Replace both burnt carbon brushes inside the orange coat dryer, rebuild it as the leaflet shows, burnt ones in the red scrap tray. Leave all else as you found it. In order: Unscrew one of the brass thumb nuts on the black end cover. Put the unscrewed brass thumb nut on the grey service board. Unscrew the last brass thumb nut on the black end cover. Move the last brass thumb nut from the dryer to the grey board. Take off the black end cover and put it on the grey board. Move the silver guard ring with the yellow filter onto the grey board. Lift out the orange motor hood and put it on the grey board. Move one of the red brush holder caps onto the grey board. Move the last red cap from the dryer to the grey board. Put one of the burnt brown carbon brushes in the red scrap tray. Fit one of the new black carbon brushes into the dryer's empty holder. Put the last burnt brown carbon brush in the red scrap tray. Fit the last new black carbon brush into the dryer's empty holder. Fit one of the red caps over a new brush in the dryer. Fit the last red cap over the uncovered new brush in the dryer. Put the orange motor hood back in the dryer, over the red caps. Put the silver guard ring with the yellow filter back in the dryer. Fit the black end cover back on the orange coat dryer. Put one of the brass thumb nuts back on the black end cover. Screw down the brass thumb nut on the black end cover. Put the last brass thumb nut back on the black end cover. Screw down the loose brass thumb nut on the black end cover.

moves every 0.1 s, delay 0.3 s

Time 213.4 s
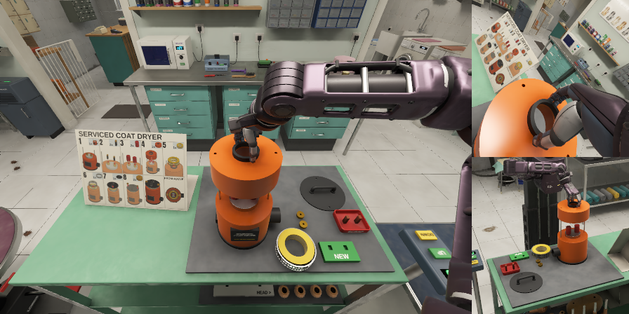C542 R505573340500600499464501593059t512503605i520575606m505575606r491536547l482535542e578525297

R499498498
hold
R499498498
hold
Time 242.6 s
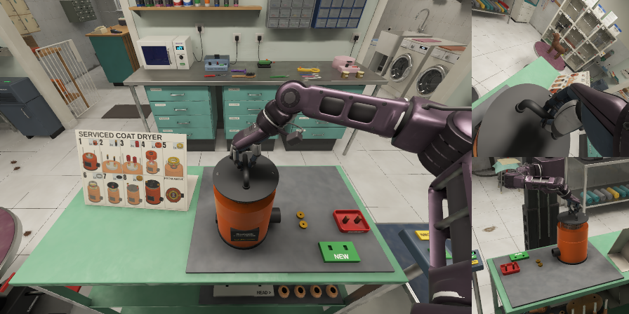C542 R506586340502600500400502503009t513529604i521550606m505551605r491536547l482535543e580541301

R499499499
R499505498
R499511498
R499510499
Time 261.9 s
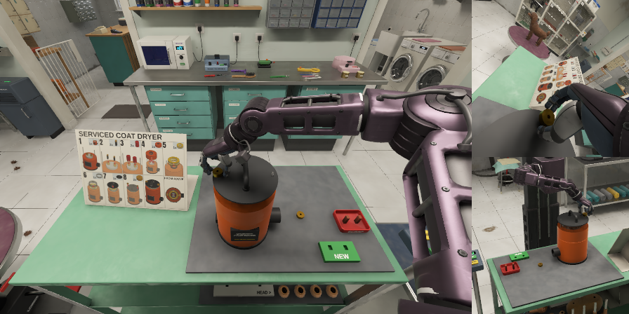C542 R487592340501600500401501515028t513518604i520559605m505560605r492534555l482533550e568542308

R498500498500484500500t500504500m500501500e490504503
R500500498501527500500t500504499i499497499m500498499
R501499498501552499500t501515496i499491498m500493497r500500498l500500499
R500500497501555500500t502523492i499486497m499488496l501500498e528471486
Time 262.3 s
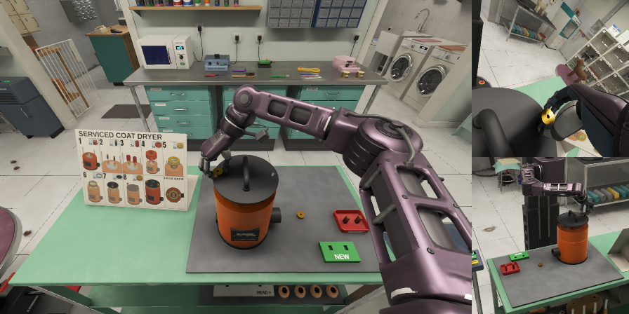C542 R487593340500600500410500456024t513520605i520557605m505556605r492534555l482533550e559551312

R499499498500552500500t504524491i499486496m499487495r500500497
R499499498500550501500t505524491i498485495m499487495l501500498
R499499498501549501500r500500498l501500498
R499499498501550500500r500500498l500500498
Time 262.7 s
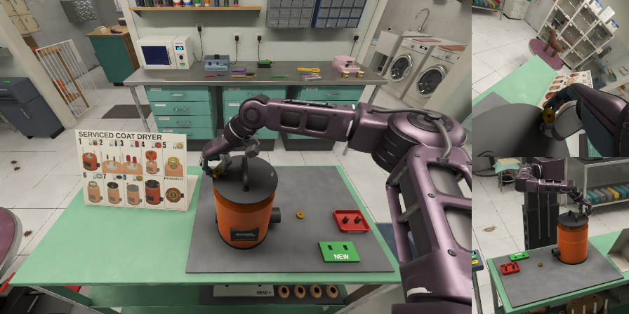C542 R487593340502600500403502524019t510524604i520555605m505555605r492534553l483533548e568541308

R499499498501553500500t506524491r500500498l500500498
R498499498501556500500t506523492i498486496m500489496r500500498l500500498
R498499498501559500500t506521493i499487496m500490496r500500498e457482506
R498499498501561500500t505520493i499488496m500491496r500501498l500501499e441466499
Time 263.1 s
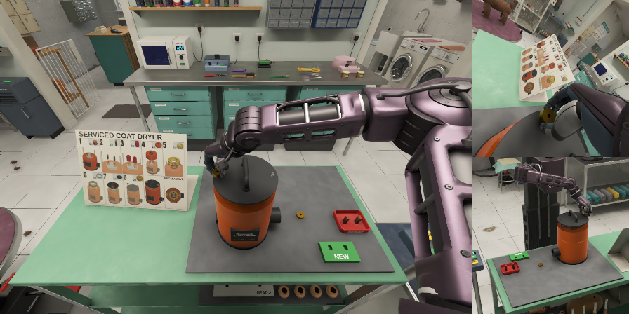C542 R487593340501600499440502580019t511524604i520555605m504554605r492534551l482533546e565532307

R498500498501562499500t504517495i499489497m500492497l500501499e428455490
R498499498501563498500t504516495i498490497m500493497e422457482
R498499499501563499500t504513496i498491497m500494498r500501499e429476484
R499499499501563499500t502506499i499496499m500497499r500500499e438493487
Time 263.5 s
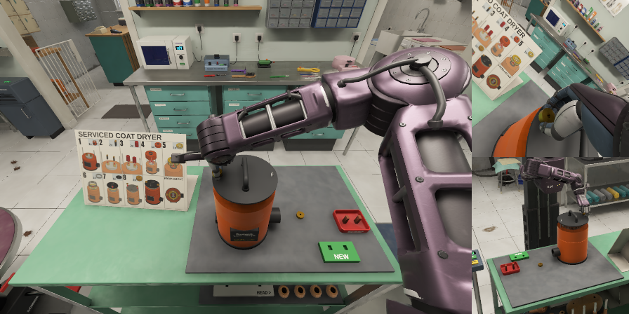C542 R487593340499600498516502599019t512523604i520555605m505554605r492534549l482533544e544521307

R500500499501561499500t500499500i501500500m500501500r500499500e440498484
R499499499501543499500t500498500i501503500m500503500r500499501e454498485
R498498499501520499500t500496500i500505500m500505500
Rt501494500i499507500m500507500r500500502l500499503
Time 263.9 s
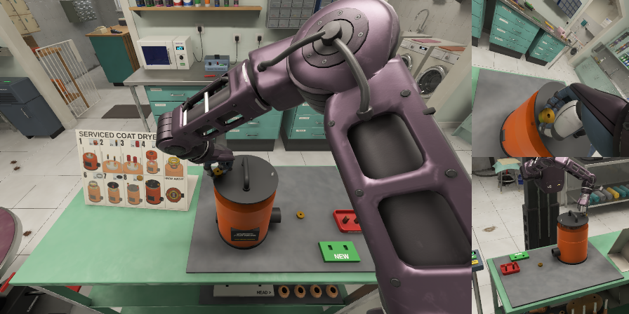C542 R487593340500600499588501547022t511521604i521556606m505555605r492534548l482534544e520515301

Ri499505500m500506500
R501500500501500500500t501497500i500502500m500503500r500501504
Rr500500503l500501503
Rr500499503l500500503
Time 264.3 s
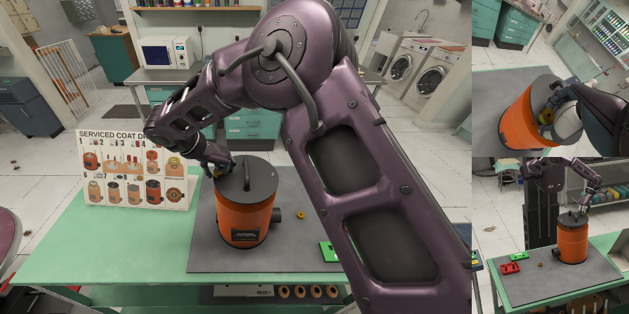C542 R487593340500600499592500538034t512516604i520563606m505563605r492534550l482533546e514514299

R499499499500491500500r500499502l500500503e507498501
R500499499499470500500r500500502e528498508
R500499499500450500500m501500500e547499513
R500499499500441500500
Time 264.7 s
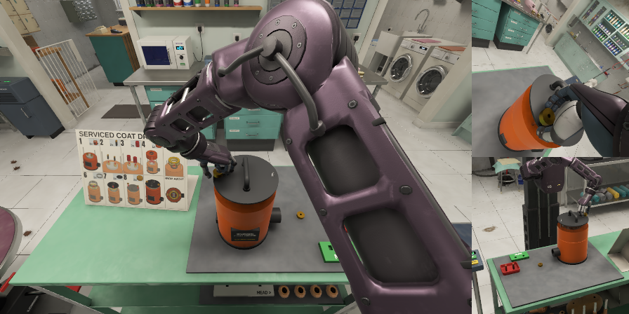C542 R487593340500600500589500545035t513516604i520563606m505563605r492533554l482533550e515514299

R500500498500439501500e555499507
R499500498500439500500e563511510
R499500498500438501500
R500500500500438501500
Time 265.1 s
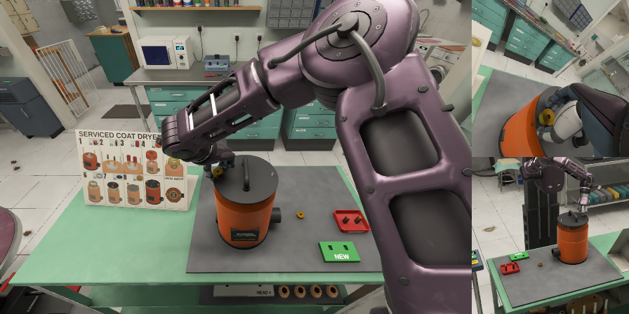C542 R487593340501600499541500591035t513515604i520563606m506563605r492534555l482533550e533513303

R500500499500440500500
R500500499500447500500
R499500499499451500500
R499500500499455501500
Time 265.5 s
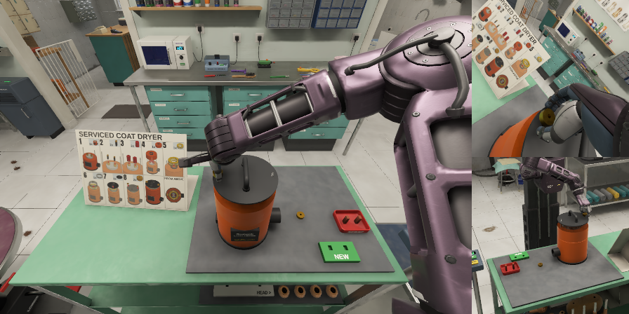C542 R487593340501600500460501592035t513515604i520563606m506563605r492534555l482533550e555520304

R498499501500456501500e523537507
R498499501500458501500t500502500i499497500m500498500e521556512
R500500500499454500500t500505500i499494500m500495500e511564514
R500501499499447500500i500494500
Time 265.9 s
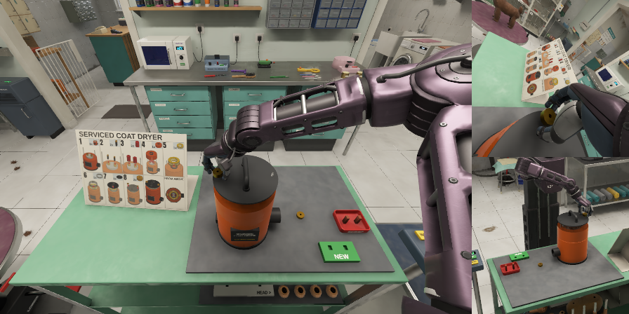C541 R487592340501600500410501544035t513516604i520563606m506563605r492534555l482533550e565527305

R499500499500441500500t500504500i500494500m500495500
R498500499500438501500t500503500i500499499m500498500
R498499498500466501500t500503500m500501500
R499500498500511500500t500501500i500497500m500499500
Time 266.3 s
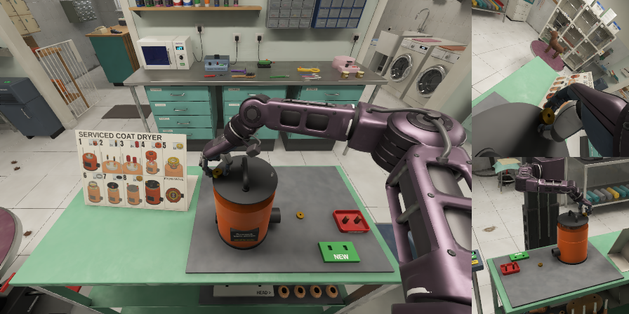C542 R487593340501600500401501485025t513520604i520558606m506558605r492534555l482533550e564548310

R500500498501545499500t501511497i499492499m499494498r500500499l501500499e532482488
R500499498501555500500t502521493i499488497m499489496r500500498l501500498
R499499499501554500500t503525491i498486495m499488495r500500497
R498499499501551501500t503522492i498486495l500500498
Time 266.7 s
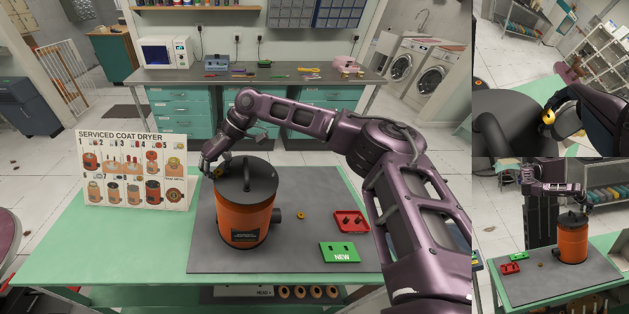C542 R487593340501600500402501481022t513521604i520556606m505557605r492534555l482533550e564549310

R499499499501549501500t503523491i498486495m500487495r500500498l500500498
R499499499500549500500r500500498
R499499499500551500500r500500498l501500498
R499499499500555500500t503523492r500500498
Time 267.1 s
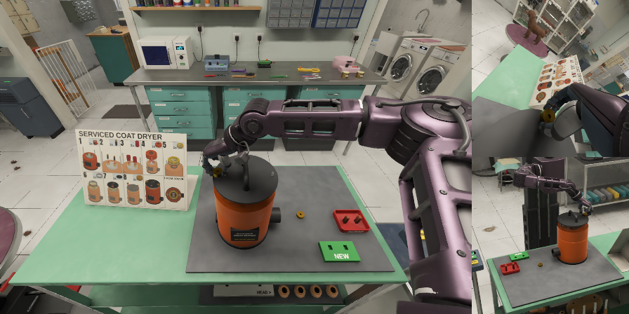C542 R487593340501600500417501556019t513524604i521554605m505556605r492534552l482533547e569536307

R499499499501559500500e464486507
R499499499500562500500r499501498l500500498e447471503
R499499498501563500500e433457494
R499499498501562499500t503522492i497487496m499488495l500501499e424454484
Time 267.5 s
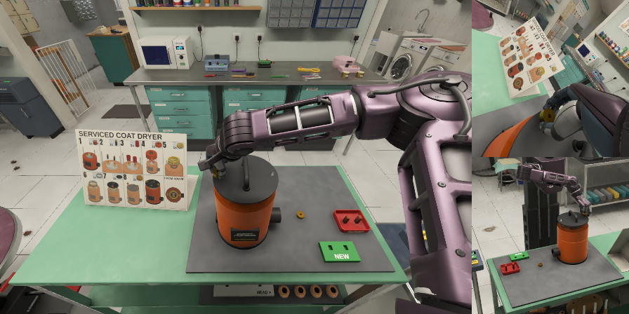C542 R487593340501600499467501594019t513523604i521554605m506556605r492533550l483533545e560530308

R500499498501562499500e425467481
R500499499501562500500t501512497i498493498m499494498e437488487
R500499499500562500500t500501500i500499500m500499500l500499500e441498487
R500499498500541500500t500498500i501502500m500502500e458498488
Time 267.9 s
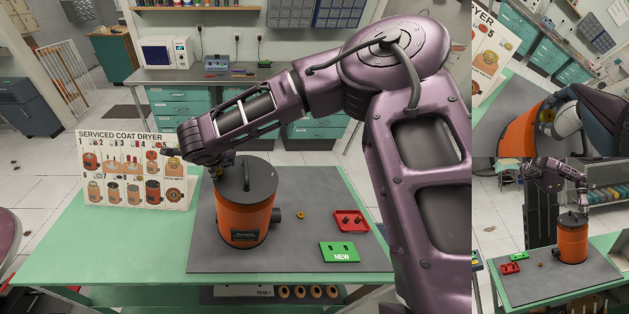C542 R487593340500600499548500588019t513523604i521554605m506556605r491534548l482534544e533515304

R499499498500498499500t500497500i501504500m501504500e498498498
R500500498500459500500t500494500i500507500m500507500r500500502l500500501e536498508
R501499499500440501500i499507500m500506500
R501499498500437501500t500497500i499504500m499503500r500499505l500500503e557499507
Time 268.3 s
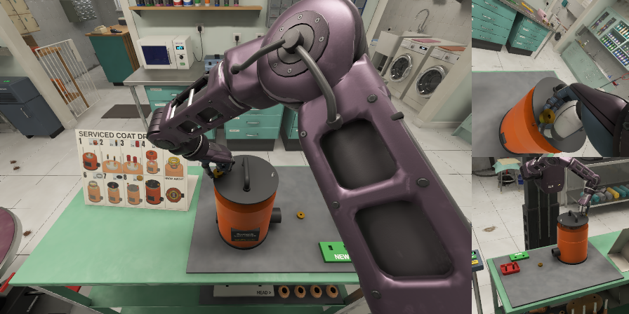C542 R488593340501600500585500553024t513521604i521557605m506559605r491534548l482533544e519514300

R499499498500437500500e564513510
R498500498500437500500m500499500r500500504
R499500499500437500500r500500502l501500501
R499499499500440501500l501500501
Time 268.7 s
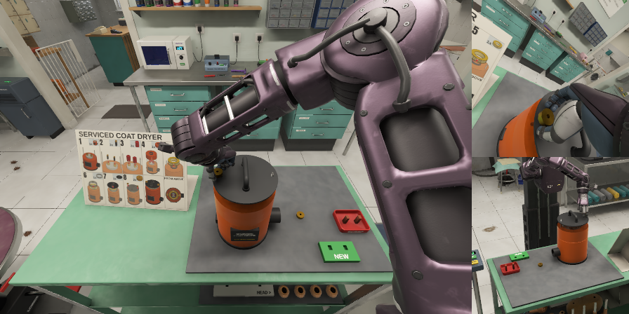C541 R487593340501600499520501598034t512516604i521563605m505564605r491533553l482533547e540515304

R499499498500446501500r500500501l500500501
R499499499500452501500l500500501
R498499500500455500500l500500501
R498499500500457501500l500500501e522536507
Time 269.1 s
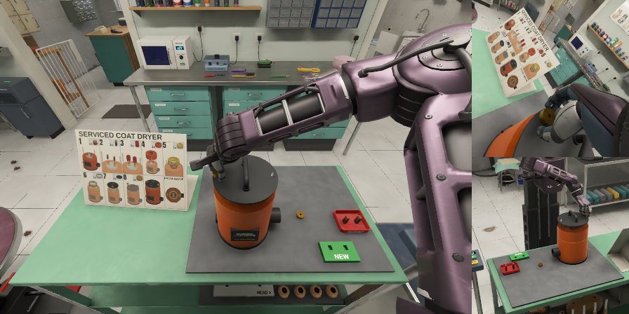C542 R487593340501600499444501583034t512516604i520563605m506563605r491533555l482533548e559521304

R498499500500457501500t500502500i499497500m500498500l500500502e521555512
R500500500500452501500t500504500i499494500m500495500e513566514
R500500500500446500500t500504500
R500500499500442500500t500504500i500494500m500495500
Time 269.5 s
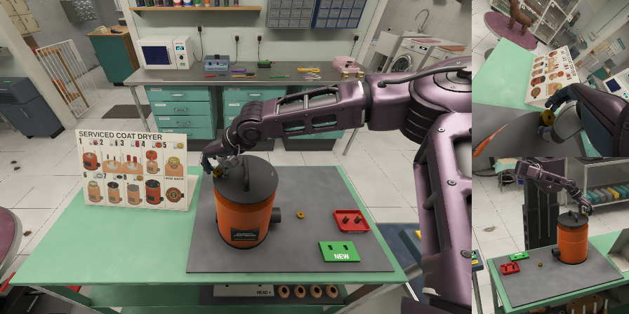C541 R487593340501600500408501538033t512516604i520562605m506562605r491534555l482533549e567533306

R498500498500440500500t500504500i500499500m500495500l501500500e461516515
R498500498500453501500m500499500e464502511
R499499498500474501500t500499500i500497499
Rt500511497i500493498m500496498r500500499l500500499
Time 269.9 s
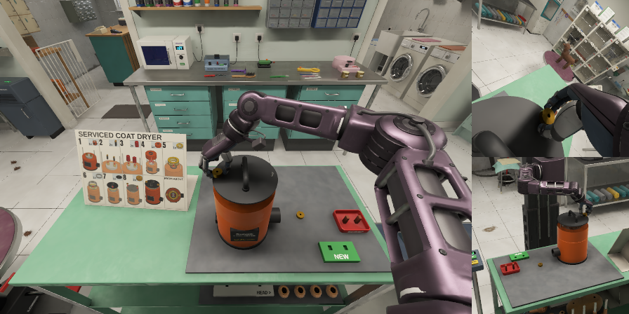C542 R487593340501600500406501465023t513521604i520557606m505557605r491534555l482533550e560549312

Rt501520494i499489497m499491496r500500497l500500498
Rt501515496i499492498m499493497
R499500499500505499500t502517495i498491498m500491497l501500498
R499500500501525499500m500491497r500500498l501501498
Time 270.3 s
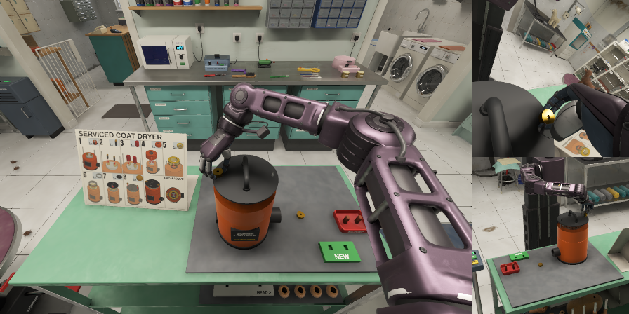C542 R487592340500600500417500444020t512523604i520554605m505556605r492534553l482533549e555548313

R499500500501546499500t502518495r500500498e534482488
R499500499501557500500t502519494i499490497m500491497r500500498l500500498
R499500500500558500500t502523492i498488496m500489496r500500498l500500498e522456483
R499500499500551501500t502525491i498487496m500487495r500500498
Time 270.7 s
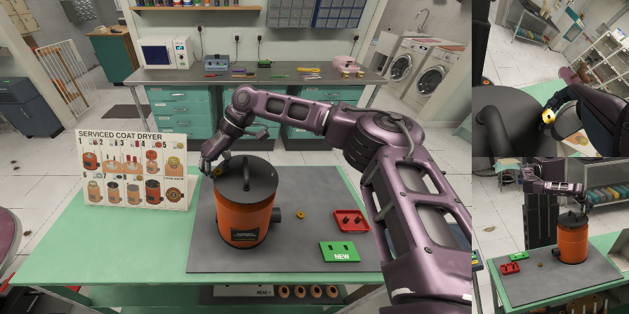C542 R487593340502600501404502471020t513522604i520554605m505556605r492534551l483534547e562546311

R499500499501545501500m499487495r500501498l500500498
R500500499501541501500t503524491l500501498
R500501499500542500500t503523491i498489496m499488495r500501499e486475494
R500500499499544500500t503521492m500489495r500501499e491498502
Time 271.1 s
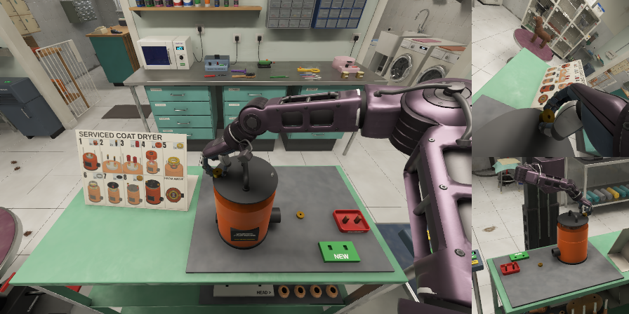C541 R487593340501600500408501540019t512523604i520554605m506556605r492534549l482534545e566529306

R500500499500547500500t502519494m500489496l500501499
R500500499500553500500t503520493r500501499
R499500499501559500500t502523491i498487495m499487495e457490506
R499500499501562500500i498487496e446487503
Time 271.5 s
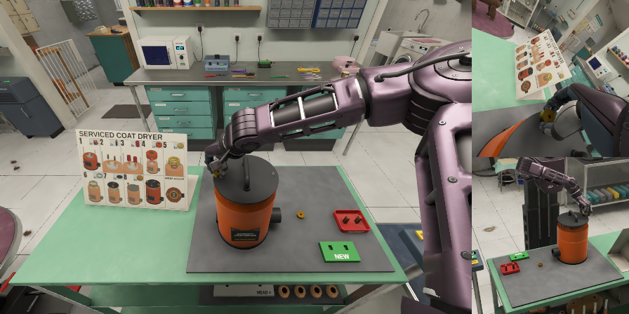C542 R487593340501600499445501584019t513523604i520555605m506556605r492535548l482535543e561523305

R500500498500563499500e436480496
R500500498500563499500t502524491e431478488
R500500498500563499500t501517494i499491497m500491497e436488488
R500500498500563499500t500505499i500497499m500497499e440497487
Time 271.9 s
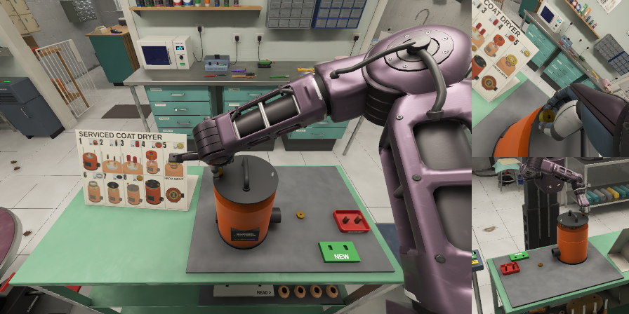C542 R487593340500600499532501595019t514523604i520555605m505555605r492536547l482535543e542518306

R500500498500551500500t500499500i500501500m500501500e449498486
R499500498500511500500t500497500i499503500m500503500e485497494
R499500498500468500500t500495500i499506500m500505500e526497505
R501500498500444500500t500494500i499507500m500506500r500498502l500499501
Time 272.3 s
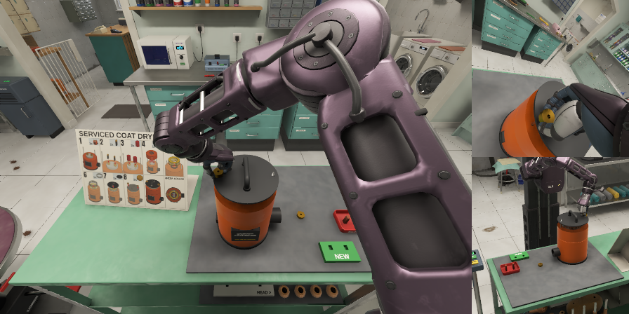C542 R487593340500600499586500551022t513521604i521555605m505556605r492536547l482535543e519514300

R501499499500438501500t499496500r500499505l500498505e554497507
R499499498500437501500i500502500m500502500r500499504l500499503e564510511
R498499499500438501500r500500503l501499505
R499500499500438500500r500500502
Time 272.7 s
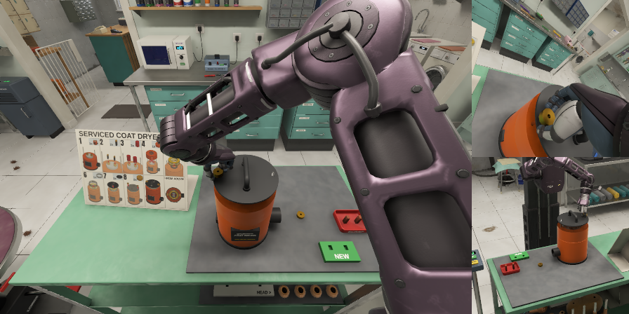C542 R487593340501600499545500589034t513516604i519563605m505563605r492534549l482534544e531513302

R500500499500439500500l501499503
R500499499500445500500r500500502e539510496
R500499499500452501500l500500501
R498499500500456501500r500500502e523515500
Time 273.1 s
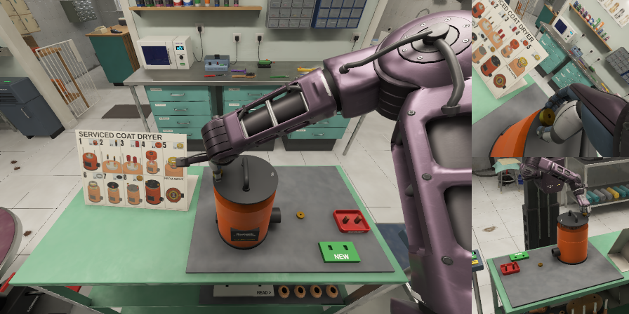C542 R487593340501600499464501593035t513516604i520563605m506563605r492534553l482533549e554519304

R498499500500457501500e525535507
R498499501500458501500e524552512
R500500500500456500500t500504500i500495500m500495500e516563514
R500500500500450500500
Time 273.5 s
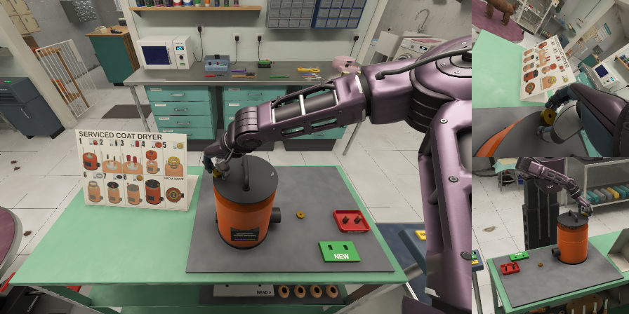C541 R487593340501600500413501548035t513516604i520563605m505563605r492534555l482533550e564525305

R500500499500444500500t500504500i500495500m500495500
R498500499500440500500t500504500i500495500m500495500
R498500498500452501500m500496500
R498500498500492500500t500503500i500499500m499500500
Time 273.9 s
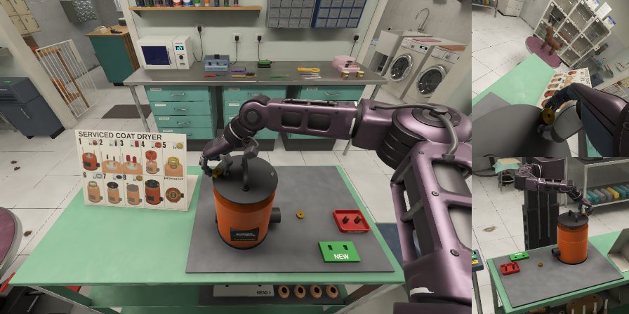C542 R487593340501600500402501483026t513520604i520558605m505558605r492534555l482533550e565546310

R500500498500533499500t500505499i500497499m500498499
R501500498501555499500t501516496i499493498m500493497r500500498l500500498e534476486
R500499498501557500500t503523492i499488496m500489495
R499499498501553501500t504524492i498486496m499487495r500500497l501500498
